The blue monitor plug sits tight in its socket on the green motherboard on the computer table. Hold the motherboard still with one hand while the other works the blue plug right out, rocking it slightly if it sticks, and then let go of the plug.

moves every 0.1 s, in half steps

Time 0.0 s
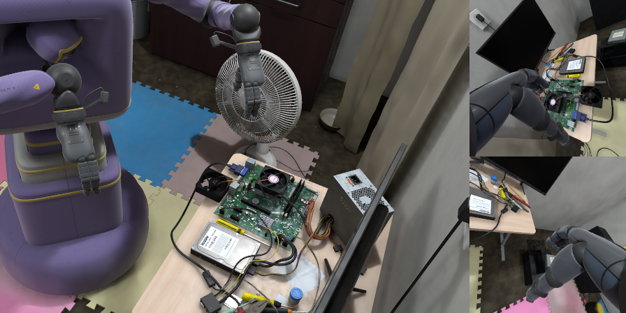C544 R443692423499600500537500407083t517489604i526592607m507592607e366648409 L530682488500600499463501593082t517511604i526408607m507408607e503671573

R498502501 L497502500
R497506500e506504501 L497504500
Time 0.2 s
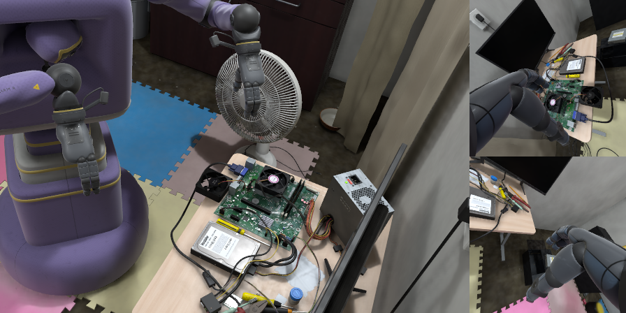C544 R443692423499600500537501407083t517489604i526592607m507592607e366648409 L530682487500600499463501593082t517511604i526408607m507408607e503671573

R497514500e502530503 L498512501e505508496
R499526498e504554505 L499524498e504520495
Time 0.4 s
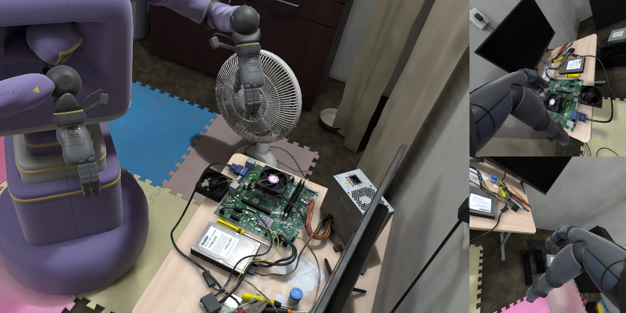C544 R443694422499600500537501407083t517489604i526592607m507592607e366652410 L530683487500600499463501593082t517511604i526408607m507408607e502672573

R497536500e507568502 L499534498e502532493
R498544501e508576501 L499542498e501540492
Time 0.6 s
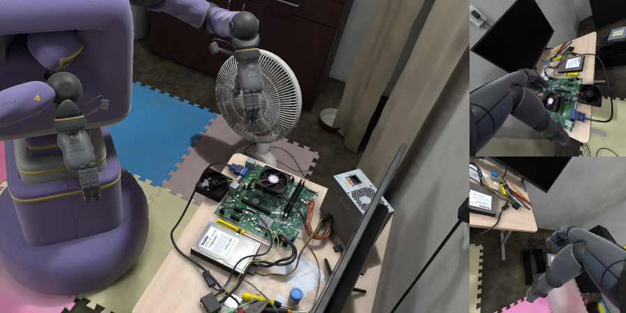C544 R443699422499600500537501407083t517489604i526592607m507592607e366660410 L530688487500600499463501593082t517511604i526408607m507408607e502676573

R497552500501500502500e510580503 L497552500e497542492
R499556498e508578504 L497556500e494542495
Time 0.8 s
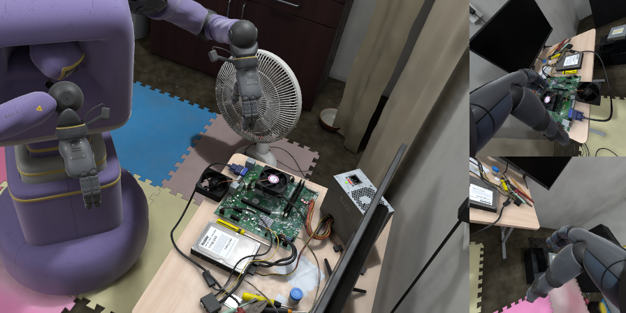C544 R443705422498600501537501407083t517489604i526592607m507592607e366670410 L530694487500600500463500593082t517511604i526408607m507408607e501681572

R497552500e510572503 L498552501500500500500e495540494
R498546501e513566500 L498544501e499538493
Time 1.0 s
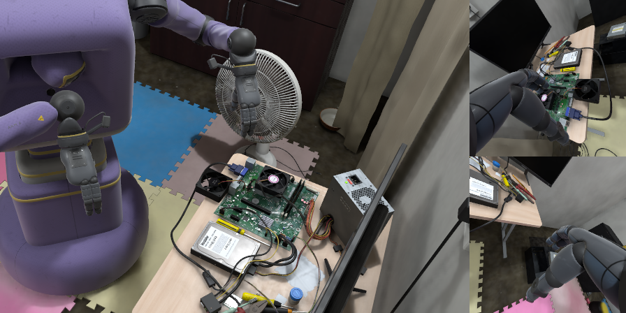C544 R443710422499600501537501407083t517489604i526592607m507592607e366679411 L530699487500600500463500593082t517511604i526408607m507408607e499686572

R498544501e514562499 L498542501e499538493
R498544501e514560499 L498544501e499536493
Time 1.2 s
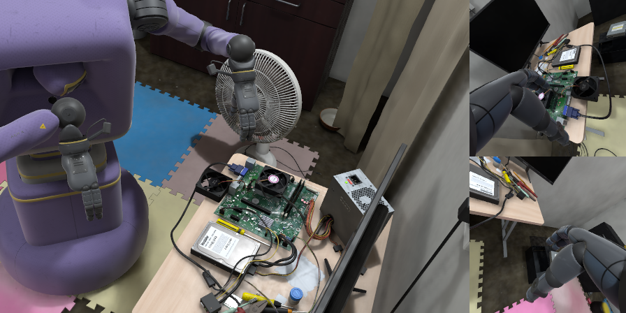C544 R443715422498600501537501407083t517489604i526592607m507592607e367686411 L530704487500600500463500593082t517511604i526408607m507408607e498691571

R498540501e514556499 L497540500e502534493
R498540501e516556498 L497540500e499534493
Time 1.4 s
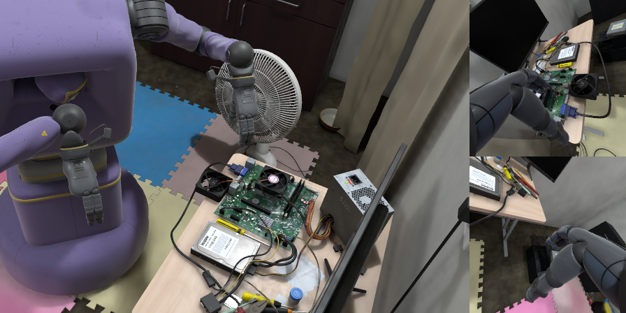C544 R443718422499600501537501407083t517489604i526592607m507592607e368693411 L530707487500600500463500593082t517511604i526408607m507408607e497695571

R497544500e515552493 L498542501e499534493
R498544501e516542485 L498544501e498536494
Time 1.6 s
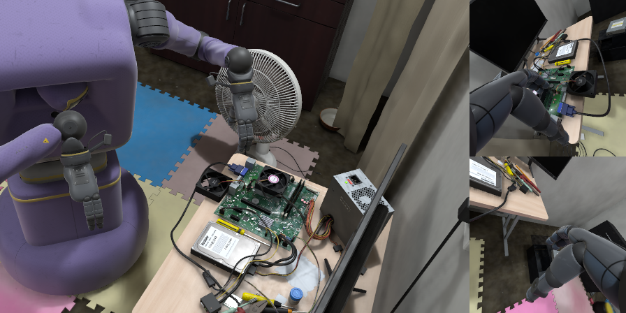C544 R443724422499600501537501407083t517489604i526592607m507592607e368700410 L530713487500600500463500593082t517511604i526408607m507408607e496700571

R500542500e519526475 L498542501500500500500e498534494
R500540500e521514468 L498540501e499530496
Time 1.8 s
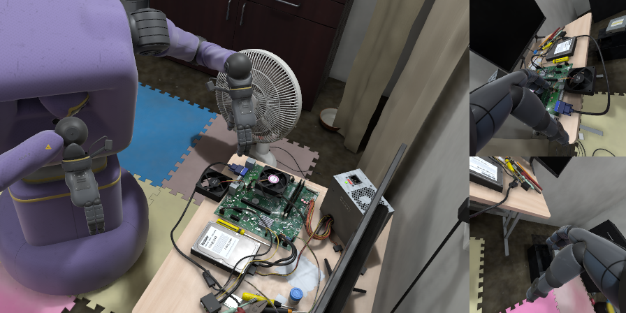C544 R443729422499600501537501407083t517489604i526592607m507592607e370704408 L530717487500600500463500593082t517511604i526408607m507408607e495704570

R498538501502500499500e523512467 L500542500e502528496
R498538501e523512467 L500546497503500500500e505526494
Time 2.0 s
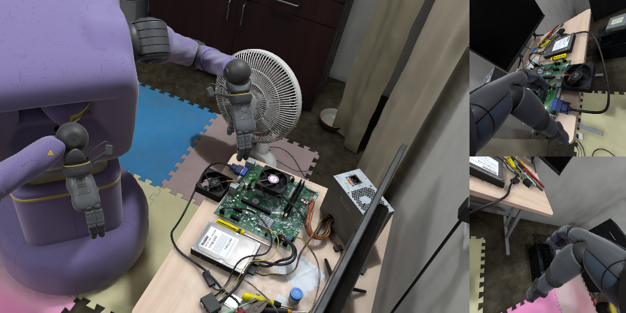C544 R443732422499600501538501407083t517489604i526592607m507592607e371706404 L530721487500600500463500593082t517511604i526408607m507408607e494708570

R498542501e524508469 L501550494504500502500e511526491
R498540501e527508469 L501552494507500502500e513526490
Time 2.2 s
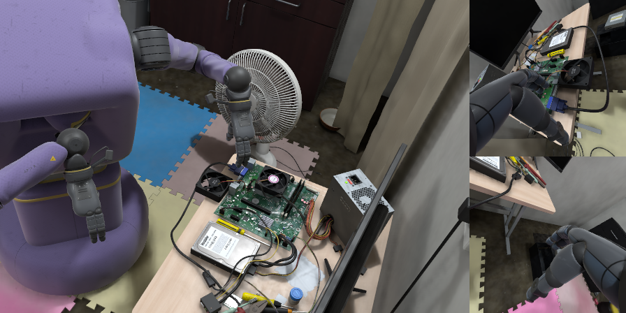C544 R443737422499600501537502407083t517489604i526592607m507592607e373708401 L530728486499600502463497593082t517511604i526408607m507408607e494711569

R498540501e528508471 L501552494507500502500e513528487
R498534501e529510472 L501546494506500501500e513528487
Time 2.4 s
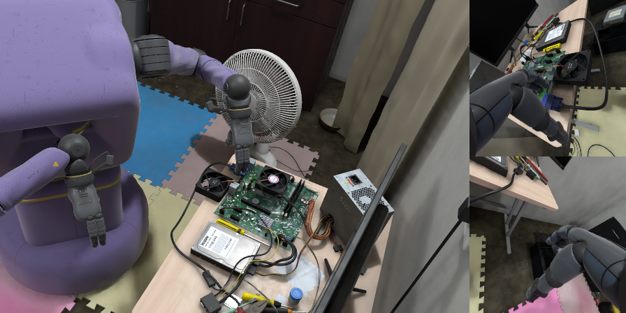C544 R443741422499600501537502407083t517489604i526592607m507592607e375709397 L531733486498600505463495593082t517511604i526408607m507408607e495714568

R500524503499500498500e530510477 L499534496504500502500e513524490
R498514501e522502486 L499522498e511514494
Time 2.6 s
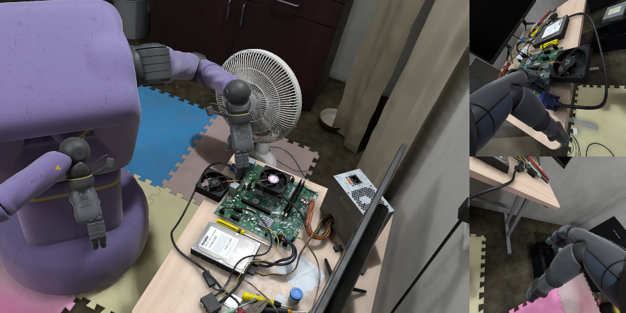C544 R443744422499600501537501407083t517489604i526592607m507592607e377711395 L531736485497600506463493593082t517511604i526408607m507408607e495718567

R497504502e514492495
hold
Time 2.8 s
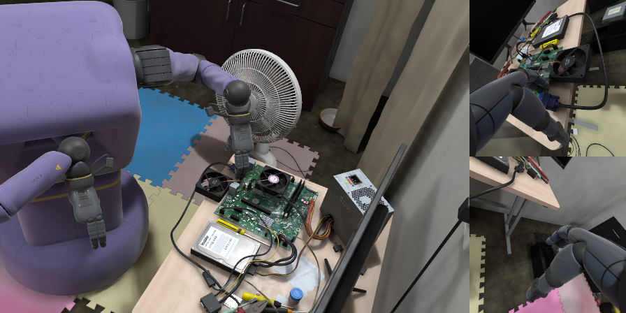C544 R443743423499600500537501407083t517489604i526592607m507592607e378711394 L531736485498600506464494593082t517511604i526408606m507408606e495718567

hold
hold
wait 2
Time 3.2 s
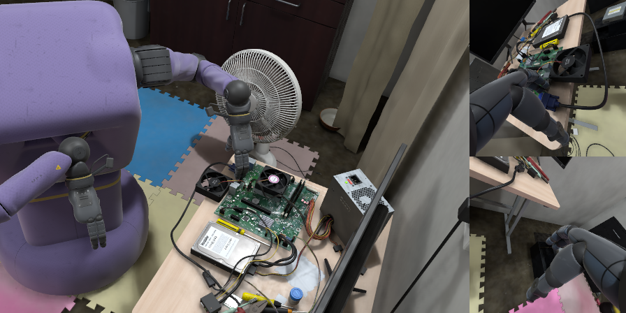C544 R443744423499600501537501407083t517489604i526592607m507592607e378711394 L531736485498600506464494593082t517511604i526408606m507408606e495718567

Rt512507502i500504499m500504499
Rt538530499i500513496m500513496
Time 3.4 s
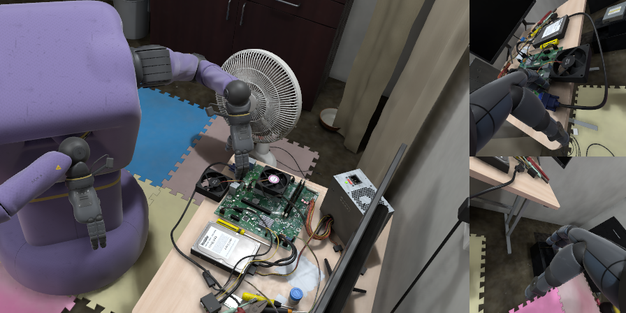C544 R443744423499600501537501407083t524493606i526594606m507594606e378711394 L531737485498600506464494593082t517511604i526408606m507408606e495718567

Rt550556485i500523491m500523491
Rt535574467i500530483m500530483
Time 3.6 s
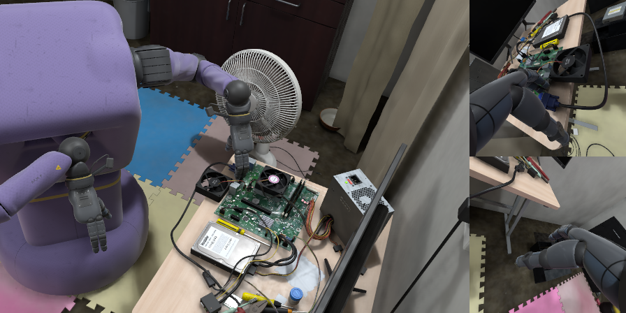C544 R443744423499600501537501407067t564527598i526610601m507610601e378711394 L531737485498600506463494593082t517511604i526408606m507408606e495718567

Rt502571461i500524483m500524483
Rt484547473 Lm500501500
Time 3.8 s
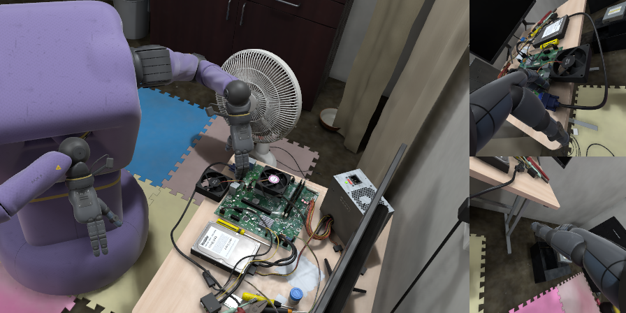C544 R443744423499600501537501407037t568574570i526626589m507626589e378711394 L531737485498600506463494593082t517511604i526408606m507408606e495718567

Ri500506493m500506493
Rt491507497
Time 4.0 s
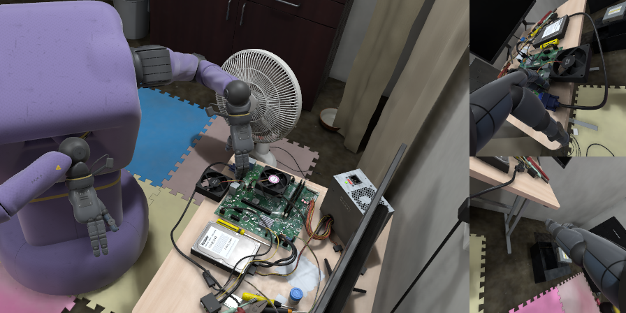C544 R443744423499600501537501407028t556585565i526629585m507629585e378711394 L531737485498600506463494593082t517511604i526408606m507408606e495718567

Rt493504498 Lm500501501
Rt495502499
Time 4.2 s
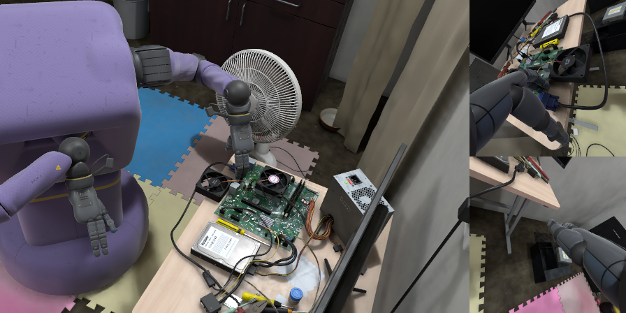C544 R443744423499600501537501407028t554587564i526630585m507630585e378711394 L531737485498600506463494593082t517511604i526408606m507408606e495718567

Lm500502501
hold
R502500503 L498504501t500490501i500511500m500512500
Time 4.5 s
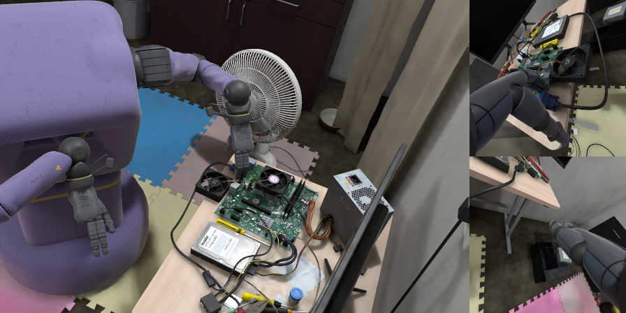C544 R443744423499600501537501407027t551588563i526630584m507630584e378711394 L531736485498600506463494593082t517511604i526408607m507408607e495718567

R510496510502498496500t500501500e513486500 L500500500501504502500t500489501i500512500m500513500
R522490521507496489500t499501500e519476498 L503496500500512500500t500486501i500512500m500512500
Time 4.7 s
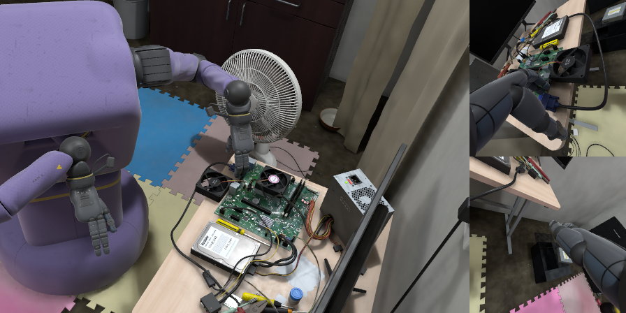C544 R443743423500600501537501407027t551588563i526630584m507630584e379711394 L531736485498600506464494593078t517505605i526412607m507412607e496718567

R537482537515494483500t500501500e529464498 L507490502500520500500t500488500i500512500m500512500
R552476551522492476500e535468503 L510482503500528500500t500494500i500512500m500498500
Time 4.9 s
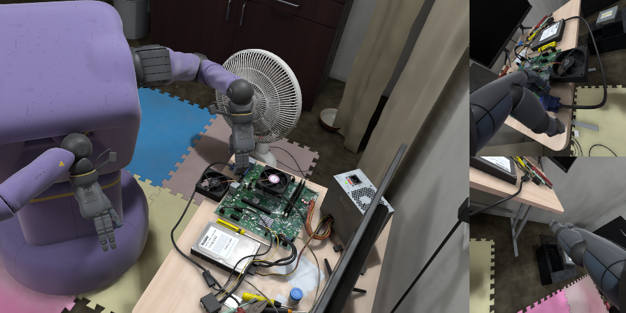C544 R448741427506600507540504408026t551588563i526630584m507630584e381708394 L532735485498600506472494596059t517496606i526421607m507421607e497717567

R566470563526490472500e535488513 L512474499497534500500t500495500i500505500
R575468568530488470500t501500500i500500501e537508525 L513472497497538500500t500496500i500505500
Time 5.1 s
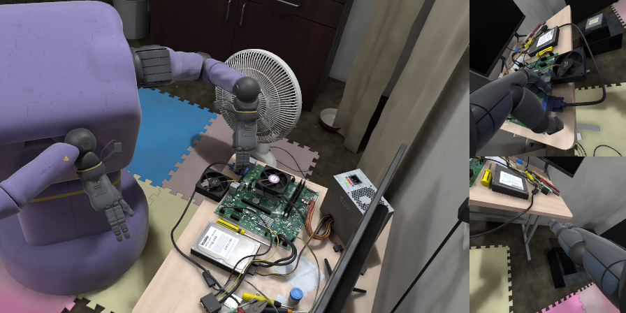C544 R456738434516597517544509411027t553588563i526630584m507630584e385707395 L533732485499600505484494599054t517493606i526423607m507423607e501716566

R581468569531488466500t499501500e535504526 L514472499497540500500i500505500
R583470568530488464500t499500500e536490520 L514472499497540500500i500505500
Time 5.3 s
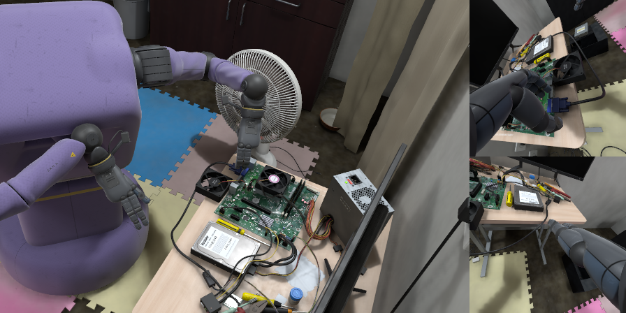C544 R465734442526592529549513414027t553588563i526630585m507630585e388708398 L535729485500600505500495600052t517491606i526422607m507422607e505714564

R585472568531488466500t500499500e538498526 L515472496497540500500
R586476562530488467500t499500500e537516535 L515474493497538500500i500504500
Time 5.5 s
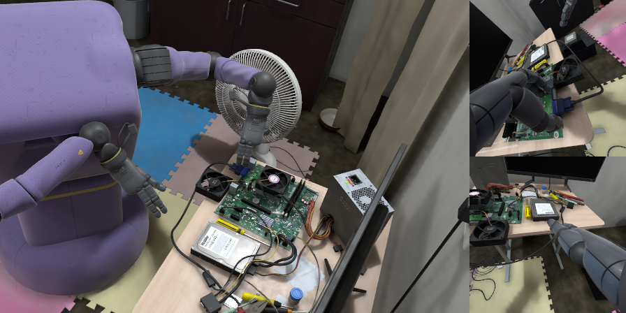C544 R472731448534586538554515417027t554587563i526630585m507630585e392708400 L536727485500600504511496599052t517490606i526422607m507422607e509712562

R591478559530490467500e537514537 L515476491496538501500
R590482551530490467500e537498532 L513482487497538500500t500497500i500503500m500501500
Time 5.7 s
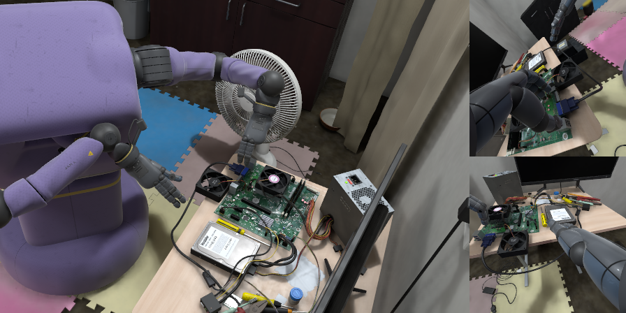C544 R485728457544573552561519423028t554587563i526630585m507630585e396710404 L539723483500600502530498595052t517490606i526422607m507422607e514710560

R587490541527490469500t498501500e534502534 L508496484497536500500t501483498i500513499m500507500
R578498528522492473500e528512536 L503508485497530500500t500501500i500504500m500504500
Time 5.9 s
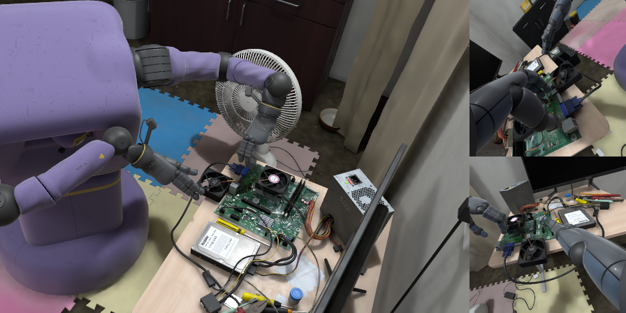C544 R496726462549562561566520427027t553587563i526630585m507630585e399711408 L540722481501600501543499590044t517485605i526425607m507425607e518708557

R563504517517494479500 L499514488499522498500t500505500i500505500m500505500
R548508503513494485500 L495512491499516498500
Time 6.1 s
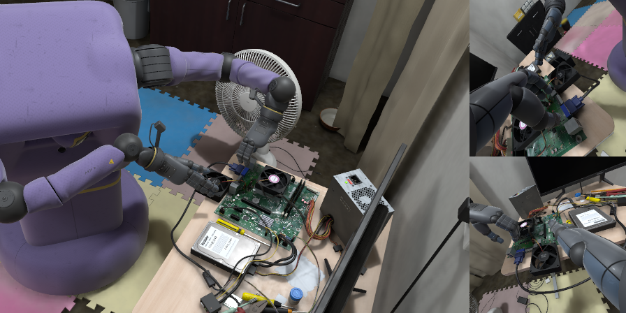C544 R503726465552553567569519431027t552588563i526630585m507630585e401713412 L540724480501600500551499586043t517486606i526428607m507428607e520707556

R530508500510496490500 L496508495500512500500
R516506498505500494500t499500500 L497506500500506500500
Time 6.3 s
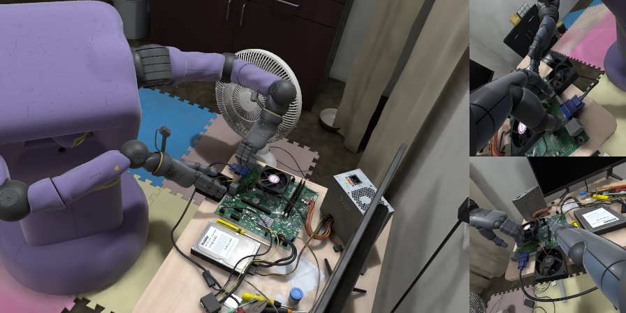C544 R507726465553549570571519433027t552588563i526630585m507630585e402714414 L540724479501600500555499583044t517489605i526429607m507429607e521707555

R504504499
hold
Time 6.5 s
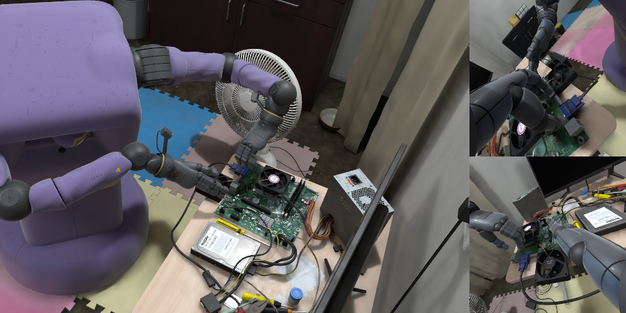C544 R508726465553547570572519433027t551588563i526630585m507630585e402715414 L540725479501600500556499583044t517490605i526430607m507430607e520707555

L497500500
Rt500501500
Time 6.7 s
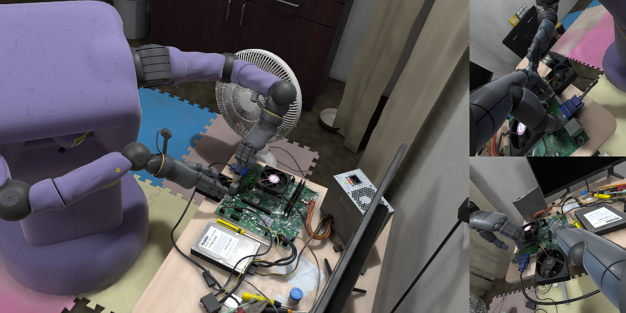C544 R508727464553547570571519433027t551588563i526630585m507630585e402715414 L540725479501600500556499583044t517490605i526430607m507430607e520707555

hold
hold
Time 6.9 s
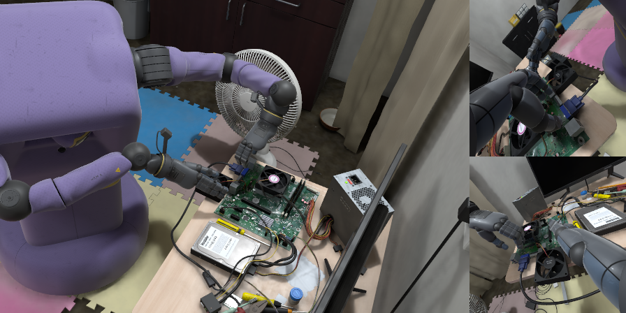C544 R508727464554547570571519433026t551588563i526630585m507630585e402715414 L540725479501600500556499583044t517490605i526430607m507430607e521707555

R497502502
L497502502
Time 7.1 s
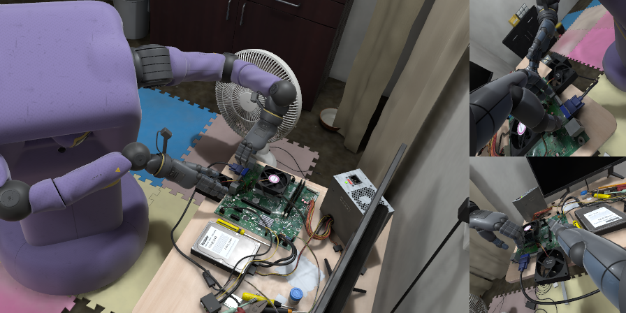C544 R508727465554547570571519433026t552588563i526630585m507630585e402715414 L540725479501600500556499583044t517490605i526430607m507430607e521707555

hold
hold
hold
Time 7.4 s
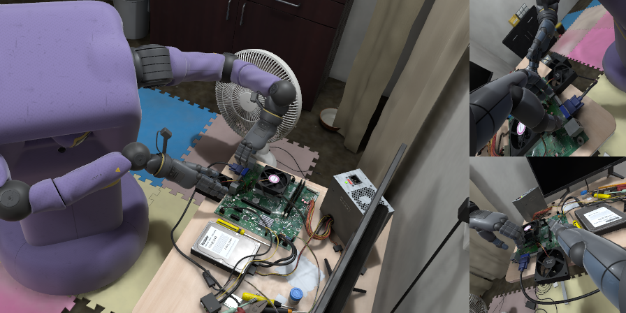C544 R508727465554547570571519433026t552588563i526630585m507630585e402715414 L539725479501600500556499583044t517490605i526430607m507430607e520707555

R504516499 L488506504
R510532500 L477514510500502500500
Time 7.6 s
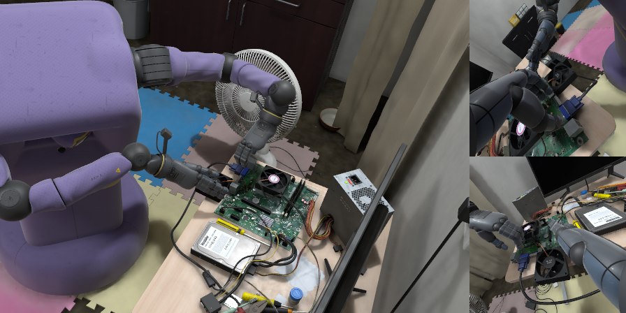C544 R509728464554547570571519433026t552588563i526630585m507630585e402716415 L539725480501600500556499583044t517490605i526430607m507430607e520707556

R511542501 L473526514
R508544501 L475536514
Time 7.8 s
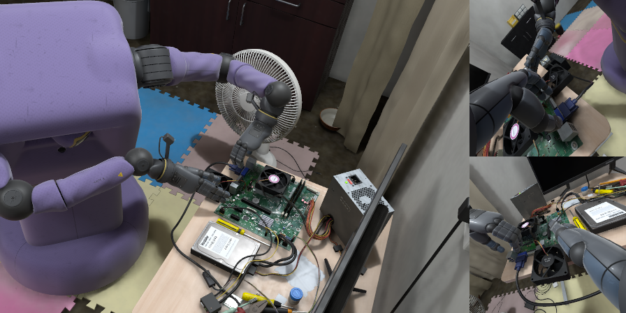C544 R510732465553547570571519433026t552588563i526630585m507630585e402718417 L536728481501600500556499583044t517490605i526430607m507430607e517709557

R504538499500502500500e506504511 L482542509
R500528500e505500506 L489544506
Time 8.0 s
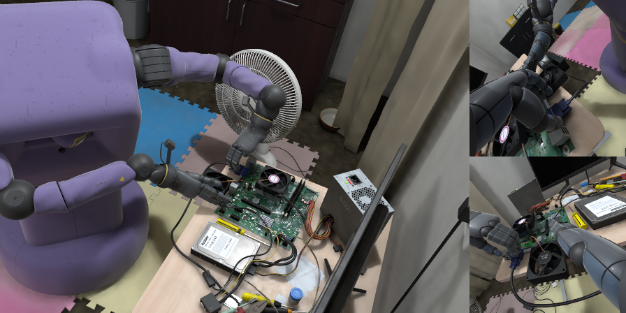C544 R511737464554547570571519432026t552588563i526630585m507630585e402719418 L534732482501600500556499583044t517490605i526430607m507430607e514711559

R498526501e504500505 L495538504
R498526501 L497530502
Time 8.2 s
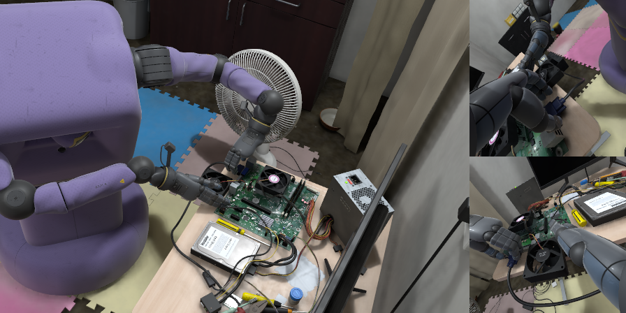C544 R511739465554547570571518432026t552588563i526630584m507630584e402720419 L533736482501600500556499583044t517490605i526430607m507430607e513712560

R497530500 L497520500
R498534497i500499501 L502512499
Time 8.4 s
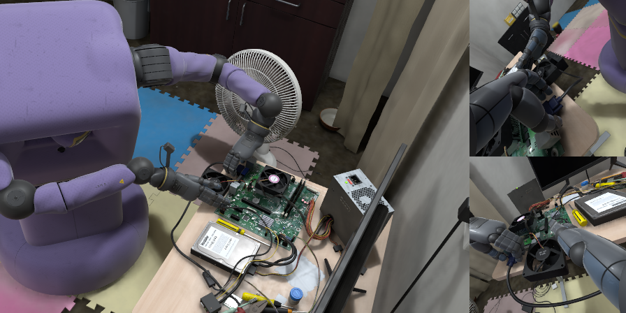C544 R511740465555547569572516432027t552588563i526631583m507631583e402721420 L533739482501600500556499583044t517490605i526430607m507430607e512713560

R499534496 L502508499
L500504500
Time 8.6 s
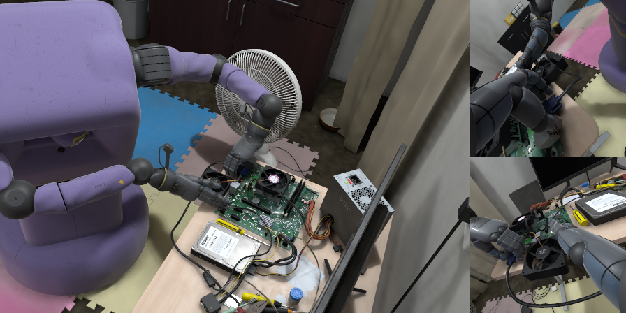C544 R511740465556547568572513432028t552588563i526632582m507632582e401722420 L533739482501600500556499583044t517490605i526430607m507430607e512713560

hold
Rm500498503 Lt500494500i500506499m500506499
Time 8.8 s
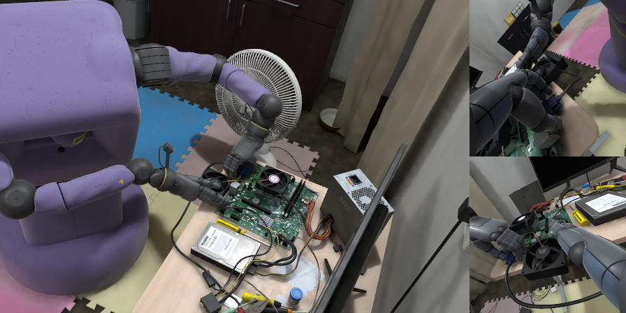C544 R511740465556548568572512432028t552588563i526632582m507632582e401722421 L533739482501600500556499583044t517490605i526430607m507430607e512713560

Lt500488500i500513499m500513499
Rm500496504 Li500512500m500512500
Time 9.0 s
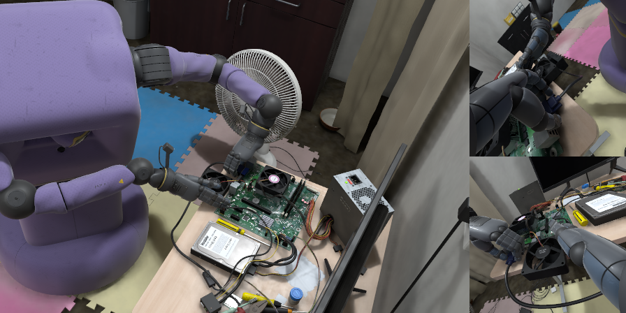C544 R511740466556548567572512432028t552588563i526632582m507632582e401722421 L533739482501600500556499583038t517487606i526433607m507433607e512713560

Lt500490500i500505500m500510500
Ri500499502m500496504 Lt500494499i500505498m500502499
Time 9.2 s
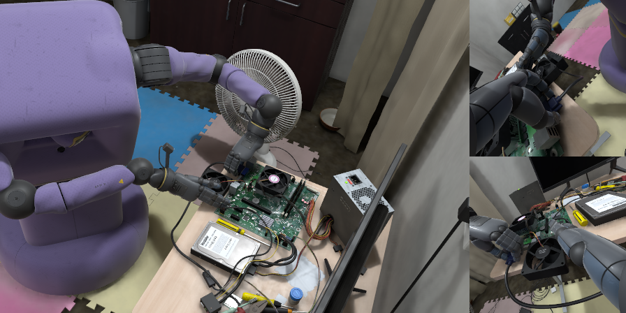C544 R511740465556548567572512431028t552588563i526632582m507632582e401722421 L533739482501600500556499583029t517482606i526438607m507438607e512713560

Ri500498502 Lt502477493i500516494m500508497
Lt504463483i500526487m500514494
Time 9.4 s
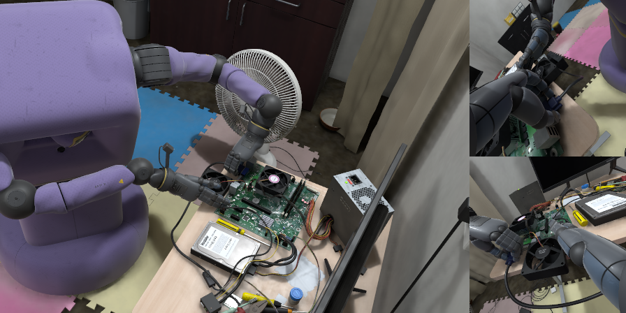C544 R511740465556548567572512431028t552588563i526631582m507631582e401722421 L533739482501600500556499583027t517481606i526438607m507438607e512713560

Rm500495505 Lt504461481i500529486m500516494
Rm500496505 Lt505459479i500531484m500519493
hold
Rm500495506
Rm500495505
Rm500495506
hold
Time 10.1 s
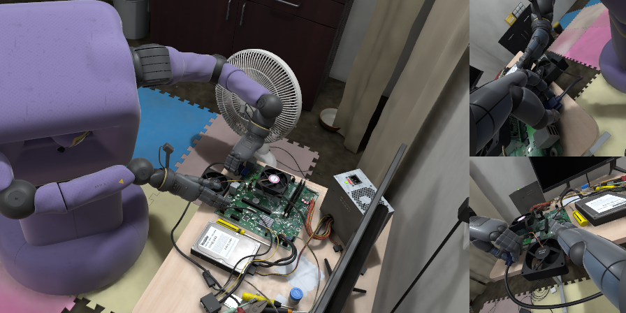C544 R511740465556548567572512431027t551588563i526631582m507631582e401722421 L533739482501600500556500583025t518480606i526439606m507439606e512713560

L500508500500506500500
Rm500495506 L498514501500512500500
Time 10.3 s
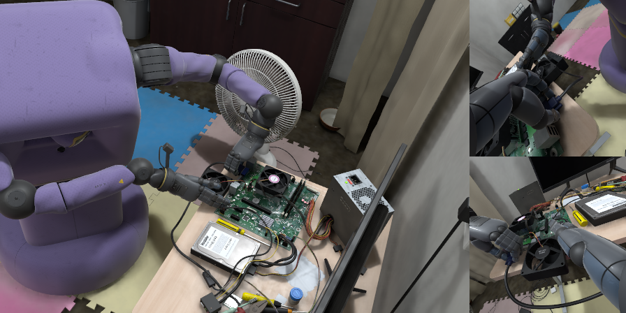C544 R511740465556548567572512431027t551588563i526631583m507631582e401722421 L533739482500600500557500582025t518480606i526439606m507439606e512713559

Rm500495507 L497520502500512497500
R499526493 L495522504502512499500
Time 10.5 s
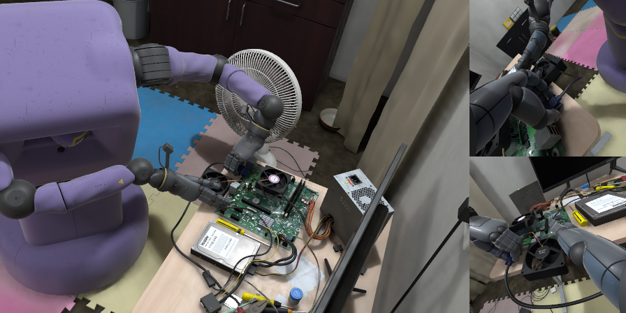C544 R511740465556548567572512431027t551588563i526631583m507631583e402722421 L533739482501600499560500580025t519480606i526439606m507439606e513713559

Rm500494507 L494522505503516500500
Rm500493508 L492522506503516500500
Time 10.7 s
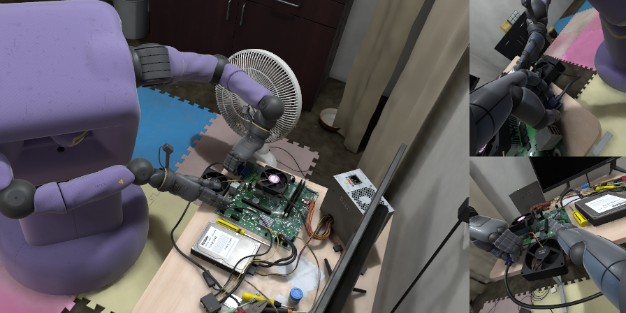C544 R511740465556548567572512431027t551588563i526631583m507631583e402722421 L533739482501600499562500578026t519481606i526439606m507439606e514712558

L489522509503512500500
R501528494 L487522510
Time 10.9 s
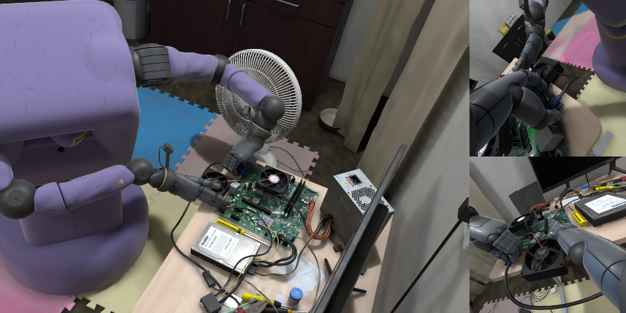C544 R511740465557548567572512431027t551588563i526630584m507630584e402722421 L533739482501600498566500575026t520481606i526439606m507439606e514712558

L484522512
L489520509
